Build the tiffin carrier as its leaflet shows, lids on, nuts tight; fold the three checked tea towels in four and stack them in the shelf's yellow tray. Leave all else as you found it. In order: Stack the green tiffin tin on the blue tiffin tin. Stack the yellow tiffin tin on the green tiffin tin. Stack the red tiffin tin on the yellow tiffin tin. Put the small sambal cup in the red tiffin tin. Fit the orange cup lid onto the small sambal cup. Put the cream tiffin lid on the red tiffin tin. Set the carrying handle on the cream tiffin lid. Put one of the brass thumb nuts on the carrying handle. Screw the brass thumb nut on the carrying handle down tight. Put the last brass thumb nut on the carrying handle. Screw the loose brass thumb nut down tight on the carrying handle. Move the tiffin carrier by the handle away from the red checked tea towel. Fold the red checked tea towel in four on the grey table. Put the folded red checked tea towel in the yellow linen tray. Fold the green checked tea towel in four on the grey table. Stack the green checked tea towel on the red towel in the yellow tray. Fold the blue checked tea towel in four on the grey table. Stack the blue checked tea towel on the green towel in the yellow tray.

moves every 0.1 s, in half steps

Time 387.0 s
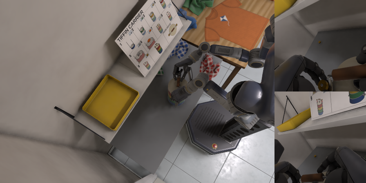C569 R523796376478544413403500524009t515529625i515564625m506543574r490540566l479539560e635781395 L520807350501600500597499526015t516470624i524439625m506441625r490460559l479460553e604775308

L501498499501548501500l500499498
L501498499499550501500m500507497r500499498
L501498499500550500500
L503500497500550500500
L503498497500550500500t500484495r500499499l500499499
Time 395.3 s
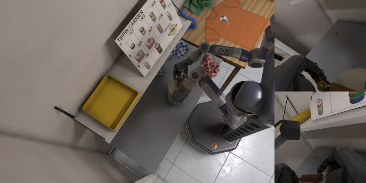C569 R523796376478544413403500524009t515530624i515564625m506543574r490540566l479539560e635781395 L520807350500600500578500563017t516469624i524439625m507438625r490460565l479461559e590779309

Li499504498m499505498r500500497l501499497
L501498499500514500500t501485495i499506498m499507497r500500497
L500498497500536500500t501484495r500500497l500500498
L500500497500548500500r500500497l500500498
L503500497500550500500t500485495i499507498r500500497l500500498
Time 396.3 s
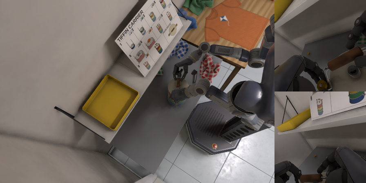C569 R523796376478544413403500524009t515529624i515564625m506543574r490540566l479539560e635781395 L520807350500600500600500494015t516468624i524439625m506437625r490459557l478459552e610772306

L501500499500550500500
Rt501501500 L501498499500550500500
Rt501501501 L501498499500548500500t499485495i499506498m500507497r500499499
L501498499501534501500t500493498i499503499m500503499
Lt500501500i500499500m500499500r500501500
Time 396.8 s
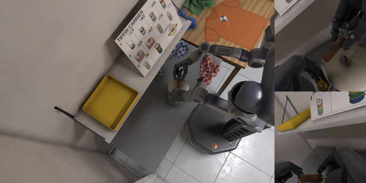C569 R523796376478544413403500524009t515529625i515564625m506543574r490540566l479539560e635781395 L520807350500600500590500457016t516469624i524438625m506437625r490458556l478458551e611772302

L503498500500504500500t500502500i500498500m500498500r500501501
Lt500503500i500497500m500497500
Lt500503500i500496500m500496500
Rt500501499 Lt500503500i500497500m500497500
Li500498500r500500502l500501503
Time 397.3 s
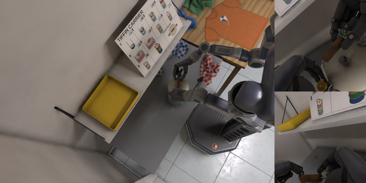C569 R523796376478544413403500524009t515529625i515564625m506543574r490540566l479539560e635781395 L520807350500600500590500456025t516473625i524434625m506432625r490459557l478458551e611772302

L501500499500498500500i500499500r500501506
Rt500502499 L503500497500476500500l501502506
L503500497500448500500i500499501r500500503l500501503
L503500500500430500500r500500502l500500503e503500524
L501498501500426500500r500500502l500500502
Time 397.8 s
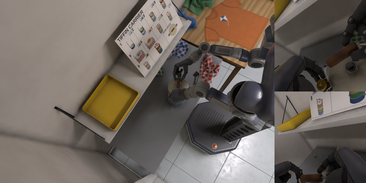C569 R523796375478544413403500524009t515530624i515564625m506543574r490540566l479539560e635781395 L521807350501600500600499495027t515474624i524432626m506432625r490460563l478460557e611771305

L500498500500426500500
L500500497500424500500r500500502
L500500497500428500500r500500502l501500501
L500498500500434500500e420528510
Rt500501500 L501498499500448500500
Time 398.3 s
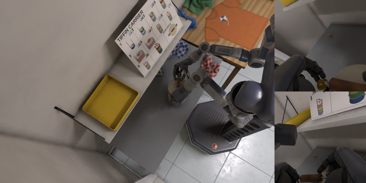C569 R523796376478544413403500524009t515530624i515564625m506543574r490540566l479539560e635781395 L520807350500600500582500557027t515474625i524433626m506432625r490460566l479460559e596778310

L503500497500472500500l500501501
L504500499
Rt500502500
Lt500495500i500507500m500505500
hold
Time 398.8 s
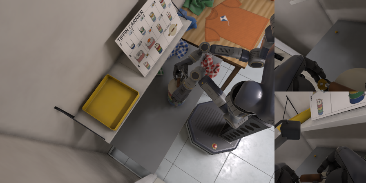C569 R523796376478544413403500524009t515530624i515564625m506543574r490540566l479539560e635781395 L520807350500600500578500563022t516472625i524435626m506434625r490460566l478461560e591779310

Lt499495500i500507499m500505500
Lt499495500i499501499m500500499
Lt500499500i499504499m500501500
Lt501493497i499507498m500504498r500500499l500500499
Lt502487495i498511497m500508497r500500497l501500497
Lt502483494i498512496m500510496
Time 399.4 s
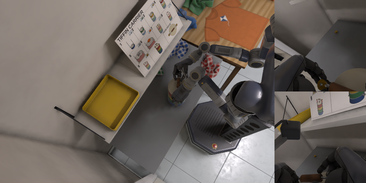C569 R523796376478544413403500524009t515530624i515564625m506543574r490540566l479539560e635781395 L520807350500600500578500563016t515468624i524438626m506437625r490460564l479461558e591779310

L503498500500508500500r500500497l501499497
L503498500500528500500t501485495i498511497m499508497r500500497l501499497
L503498500500544500500
L503498500501548501500i498510497r500500497l500500498
L503498500501550501500r500500497l500500498
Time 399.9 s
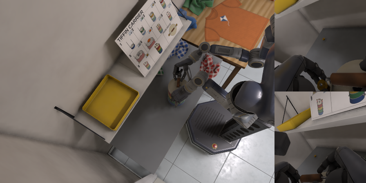C569 R523796375478544413403500524009t515530624i515564625m506543574r490540566l479539560e635781395 L520807350500600500594499535015t515468624i524439626m505438625r490460560l479460554e602776309

L501498499499550501500
L501498499499550501500r500499497l500499498
L501498499501550501500
L503498500501550501500
L503498500500550500500
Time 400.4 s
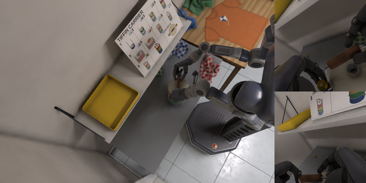C569 R523796375478544413403500524009t515530625i515564625m506543574r490540566l479539560e635781395 L520807350500600500599500488015t516468624i524439626m505438625r490459557l479459552e611771305

L503498500500550500500t501484495r500499499l500499499
L501498499500550500500
L501498499500542500500
L501498501500522500500r499498499
L503498500
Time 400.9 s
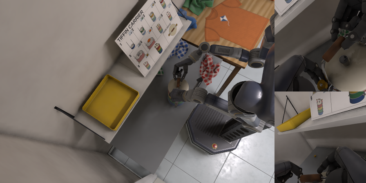C569 R523796375478544413403500524009t515530625i515564625m506543574r490540566l479539560e635781395 L520807350500600500590500456015t516468624i524439626m505438625r490457556l478458551e611772302

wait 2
Lt500490497i499506498m500504499
Lt500498500i500501500m500501500
Lt500501500i500499500m500499500
Lt500502500i500497500m500498500
Lt500503500i500496500m500496500
Lt500504500i500496500m500496500
Lt500503500
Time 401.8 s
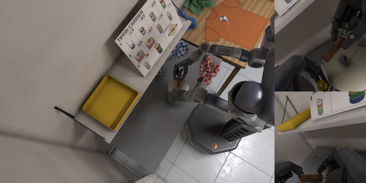C569 R523796376478544413403500524009t515530625i515564625m506543574r490540566l479539560e635781395 L520807350500600500590500457023t515472624i525434626m505434625r490457556l478458551e611772302

Li500497500m500499500r500502502l500501502
Li499498500m501500500r500501504l500501503
Li499499499r500502507l501502506
Rt500502499 L501500499500490500500t500501500l500501504
L501500499500460500500r500500504l500500503
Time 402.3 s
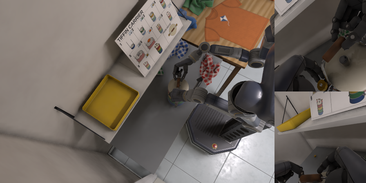C569 R523796376478544413403500524009t515530624i515564625m506543574r490540566l479539560e635781395 L520807350500600500591500459026t515473624i524432625m506433625r490459562l478460556e611771302

L503500500500436500500r500500502l500500502
L503500500500428500500r500500502e497504527
L500498500500426500500r500500502
Rt500502500 L500498500500426500500r500500502l501500501
L500498500500428503500r500501501
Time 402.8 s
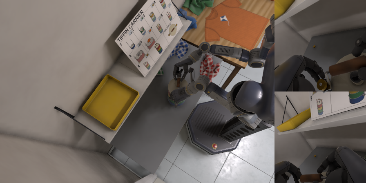C569 R523796376478544413403500524009t515530624i515564625m506543574r490540566l479539560e635781395 L521807350501600500597499523027t515474624i524432625m506433625r490459565l478460558e607774308

L499498499501432501500r500501501
L500498497500444500500l500501501
L502500496499470499500
L503500497
hold
